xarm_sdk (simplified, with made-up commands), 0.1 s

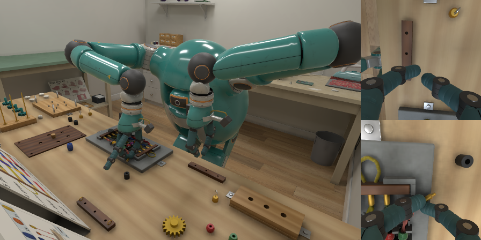R 459 42 28, 11 0 -99, 99 9 11, 40, tips 0 -3 141, 12 104 128, -12 5 144. L 381 243 93, -7 0 -100, 100 0 -7, 48, tips 0 9 145, 12 -9 146, -12 -103 128. Base. Camera 851 517 434, -73 -54 -42, -60 80 4
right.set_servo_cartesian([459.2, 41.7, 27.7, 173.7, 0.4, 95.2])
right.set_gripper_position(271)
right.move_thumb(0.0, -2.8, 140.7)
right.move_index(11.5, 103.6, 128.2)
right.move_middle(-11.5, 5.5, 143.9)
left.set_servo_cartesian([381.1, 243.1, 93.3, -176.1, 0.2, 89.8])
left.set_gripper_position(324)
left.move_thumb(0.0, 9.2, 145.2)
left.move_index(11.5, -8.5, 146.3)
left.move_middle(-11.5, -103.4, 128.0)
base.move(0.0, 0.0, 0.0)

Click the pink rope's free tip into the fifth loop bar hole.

right.set_servo_cartesian([459.0, 42.1, 27.2, 173.8, 0.4, 95.1])
right.set_gripper_position(175)
right.move_thumb(0.0, 3.0, 136.4)
right.move_index(11.5, 103.6, 128.4)
right.move_middle(-11.5, -11.7, 135.0)
left.set_servo_cartesian([381.4, 242.9, 93.2, -176.1, 0.2, 89.8])
left.set_gripper_position(326)
left.move_thumb(0.0, 9.1, 145.2)
left.move_index(11.5, -8.4, 146.3)
left.move_middle(-11.5, -103.5, 127.9)
